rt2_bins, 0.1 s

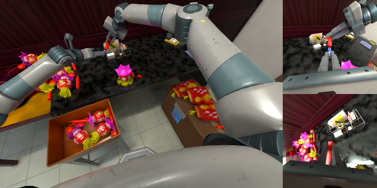R 882 31 207, 44 44 -78, -28 -76 -59, 20. L 777 88 197, 69 -55 -48, -41 -83 37, 13. Camera 127 -16 613, 55 -14 -82, -24 -97 0

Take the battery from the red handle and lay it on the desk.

0 126 118 122 121 132 134 227 130 133 109 140 125 128 238
